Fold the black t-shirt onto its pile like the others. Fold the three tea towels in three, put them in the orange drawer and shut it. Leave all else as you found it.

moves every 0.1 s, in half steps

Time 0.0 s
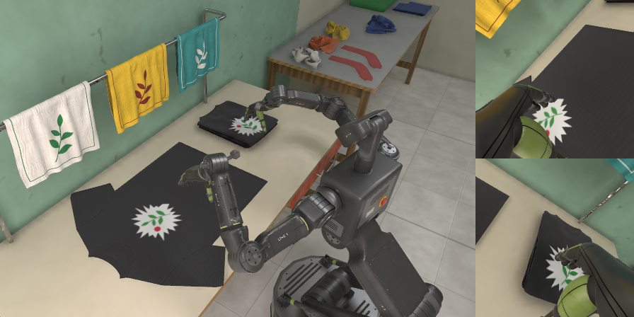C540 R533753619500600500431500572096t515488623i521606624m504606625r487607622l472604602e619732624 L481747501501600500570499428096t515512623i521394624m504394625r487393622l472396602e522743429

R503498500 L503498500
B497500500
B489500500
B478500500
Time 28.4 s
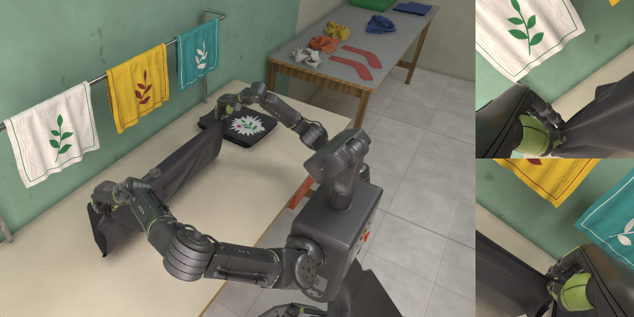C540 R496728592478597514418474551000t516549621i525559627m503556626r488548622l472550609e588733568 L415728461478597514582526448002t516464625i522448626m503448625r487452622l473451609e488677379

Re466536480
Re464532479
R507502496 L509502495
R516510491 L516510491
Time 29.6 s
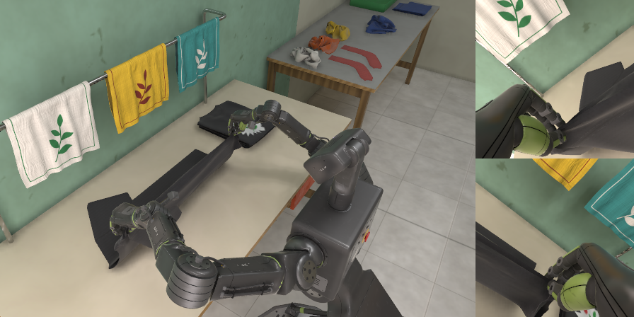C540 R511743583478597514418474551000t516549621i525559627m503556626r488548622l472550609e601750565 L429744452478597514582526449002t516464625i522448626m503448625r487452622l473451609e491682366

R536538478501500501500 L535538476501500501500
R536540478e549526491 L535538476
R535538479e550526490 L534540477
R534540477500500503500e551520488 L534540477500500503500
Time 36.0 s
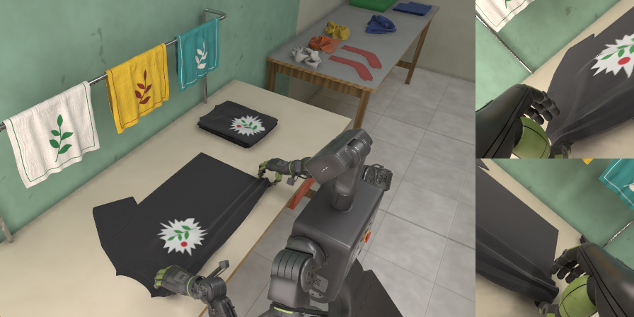C540 R546783561469593520421463549047t515516624i521578625m504578625r487578622l472580609e655762543 L464784430469593519579536450046t515484624i521423625m504422625r487422622l472420609e533772345

R504454499491500487500 L503452494491500487500i500495500
R497436503487500480500m500501500e461438570 L497436500487500480500
R481442512488500478500e444442573 L480442510487500480500
R463460525491500484500e431478552 L461460522491500484500
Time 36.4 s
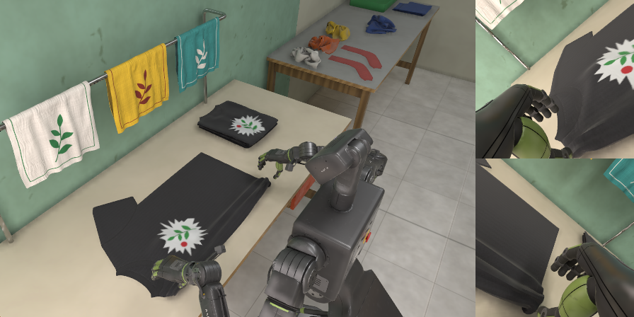C540 R545772561481597512418477552056t515511624i521582625m504582625r487583622l472585609e648751556 L464773430481597512582522448056t515488624i521418625m504418625r487417622l472416609e515762345

R453474532493500490500e421518529 L449472530493498490500
R440476536495500491500e410524526 L440476538495498491500
R430478539496500493500e403518524 L433478542496500493500
R427482542496500493500e404516517 L429482546497500494500
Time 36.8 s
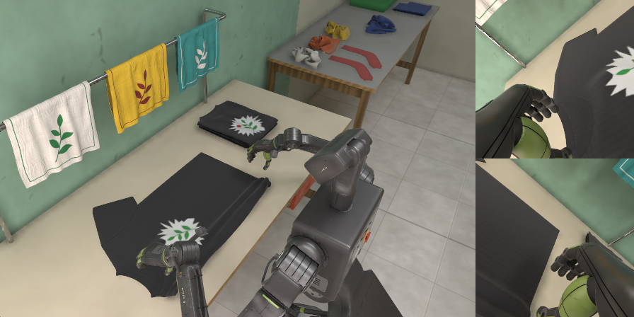C540 R533767569489599507416487553056t515511624i521582625m504582625r487583622l472585609e628754562 L451768437489599507584513447056t515488624i521418625m504418625r487417622l472416609e499758356

R427486542496500496500e405512508 L427486548497500494500
R426492541496500496500e409506504 L429492546497500494500
R427498542497500494500e414500503 L430498545497500494500
R429506543497500494500e419498498 L431504546496500496500
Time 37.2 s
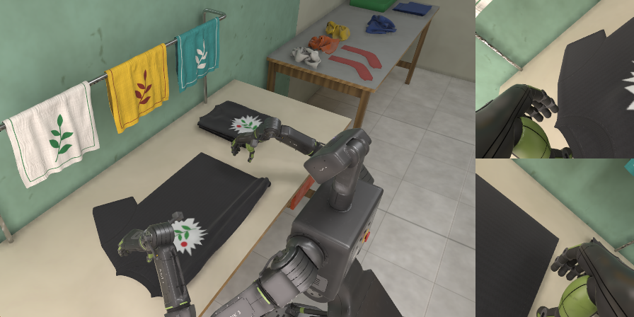C540 R517766578495600503415494553056t515511624i521582625m504582625r487583622l472585609e608755564 L435767448495600504585507447056t515488624i521418625m504418625r487417622l472416609e488758373

R430512542497500497500e427490497 L433512545496500496500
R430522539497500497500e439478501 L434520544497500497500
R433528539499500496500e445472502 L437528541500500497500
R437534538e446474498 L439534540499500499500
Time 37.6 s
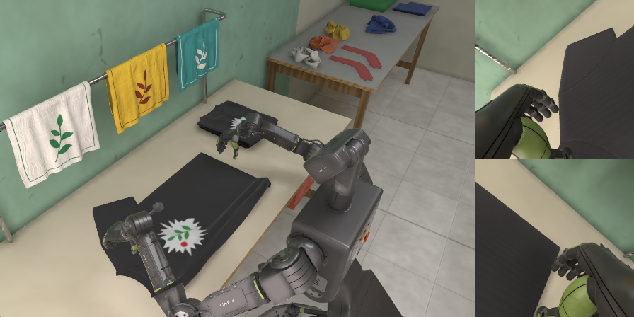C540 R501771587499600501415499553056t515511624i521582625m504582625r487583622l472585609e593751564 L421772458499600501584501446056t515488624i521418625m504418625r487417622l472416609e482756388

R440538536500502500500e448478493 L442538537
R452534530 L455534531500498500500
R468526521 L469526520
R484514509501500501500 L485514511501500501500
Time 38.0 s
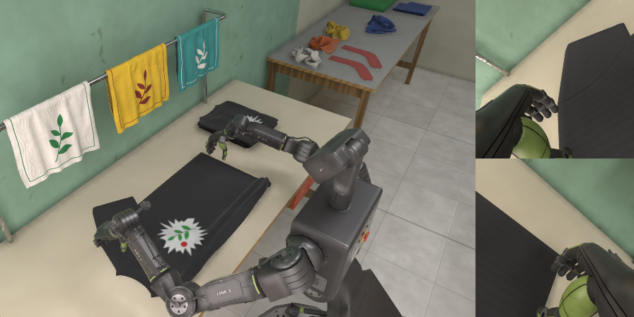C540 R490779594500600500415500553056t515511624i521582625m504582625r487583622l472585609e583748562 L410780465501600499585499447056t515488624i521418625m504418625r487417622l472416609e480754399

R497504503
hold
hold
hold
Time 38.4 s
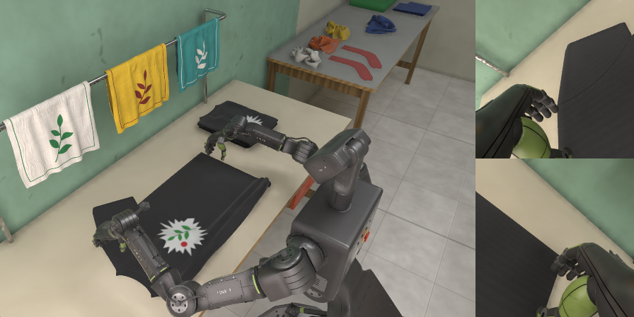C540 R489779594500600500415500553056t515511624i521582625m504582625r487583622l472585609e582748561 L410780465500600500585500447056t515488624i521418625m504418625r487417622l472416609e480754399

hold
hold
R503496497 L500496497
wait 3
R504502496 L506502497
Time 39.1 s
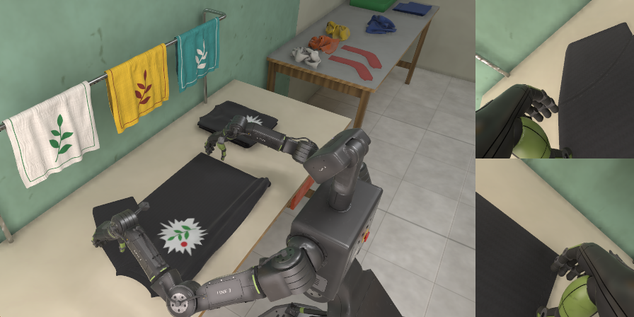C540 R489779594500600500415500553056t515511624i521582625m504582625r487583622l472585609e582748561 L409780465500600500585500447056t515488624i521418625m504418625r487417622l472416609e480754399

R509506492e510498505 L510506496
R512510489e517498506 L514510495
R515514489e517502506 L517516495
R512520489 L513520496
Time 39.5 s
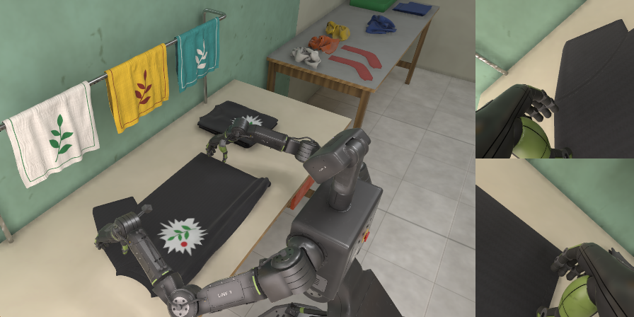C540 R491782592500600501415500553056t515511624i521582625m504582625r487583622l472585609e586748563 L412783464500600500585500447056t515488624i521418625m504418625r487417622l472416609e482757397

R509522492 L510522496
R506522495 L506522497
R503524497 L503522497
R501518499 L503518500
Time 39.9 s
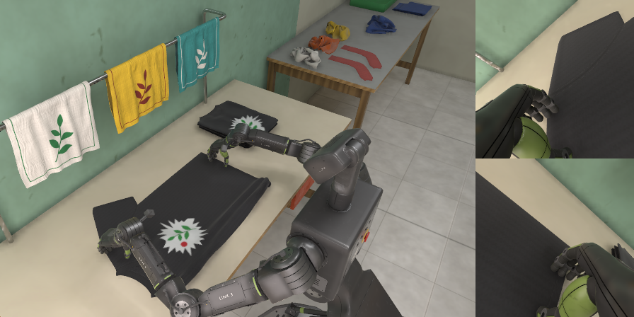C540 R493787591500600501415500553056t515511624i521582625m504582625r487583622l472585609e588750562 L413788464500600500585500447056t515488624i521418625m504418625r487417622l472416609e483759396

R501512499 L503512500
R501506499
L501500499
Ri500500501
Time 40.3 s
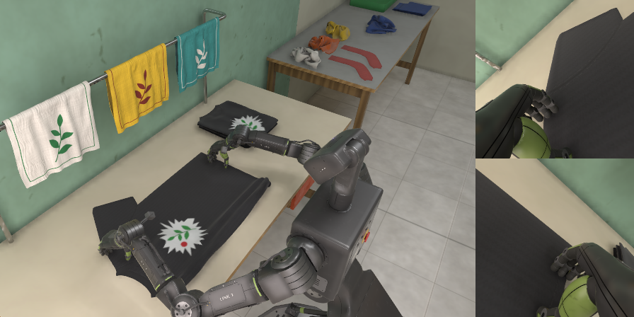C540 R492789591500600501415499553056t515511624i521582625m504582625r487583622l472585609e588751562 L413790464500600500585500447056t515488624i521418625m504418625r487417622l472416609e484760396

Rt500501500
Rt500506500i500495500m500496500r500495500l500495500 Lt500494500i500505500m500505500r500505500l500506500
L500500500
Ri500495500m500496500r500495500l500495500 L500502500t500494500i500505500r500505500l500506500
R503502500t500505500i500495500m500496500r500495500l500495500 L501502499t500496500i500505500m500505500r500505500l500506500
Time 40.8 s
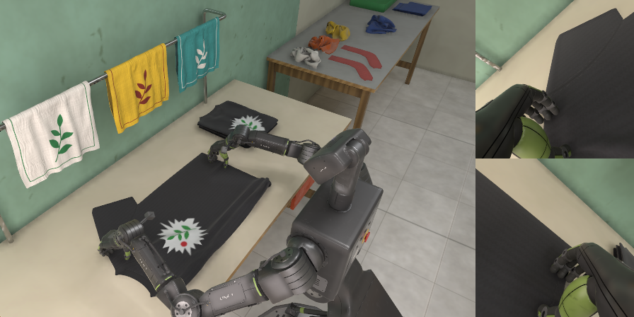C540 R492789591500600501415499553050t515514624i521578625m504579625r487578622l472580609e587751562 L413790464500600500585500447047t515484624i521422625m504422625r488422622l472421609e483760396

Ri500495500m500496500r500495500l500495500 Lt500496500i500505500r500505500l500506500
Rt500504500i500495500m500496500r500495500l500495500 Lt500496500i500505500m500505500r500505500l500506500
Rt500504500i500495500m500496500r500495500l500495500 Lt500496500i500505500m500505500r500505500l500506500
Rt500505500i500495500m500496500r500495500l500495500 Lt500495500i500505500r500505500l500505500
